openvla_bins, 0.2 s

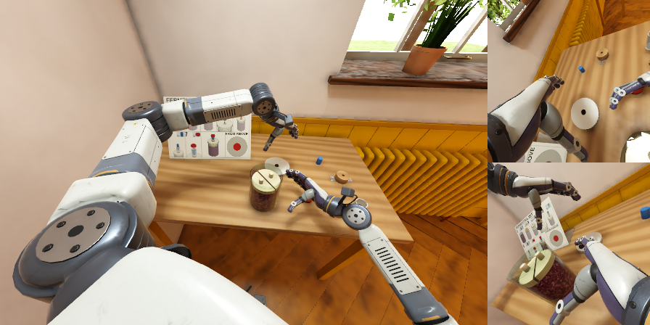R 153 98 593, -94 12 32, 15 -70 70, 96, tips 15 -36 107, 21 129 108, 4 129 109, -13 130 106, -31 124 84. L 147 -73 643, 0 72 69, -84 37 -40, 96, tips 15 31 112, 21 -124 112, 4 -124 113, -12 -125 110, -29 -121 89. Base. Head 36 44. Camera 578, 0 -72 -70

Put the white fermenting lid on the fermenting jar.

128 128 128 128 128 128 255 128 128 128 128 128 128 128 128 128 128 128 128 128 128 128 132 137 150 129 149 148 255 128 128 128 128 128 128 128 128 128 128 128 128 128 128 128 128 128 128 128 128
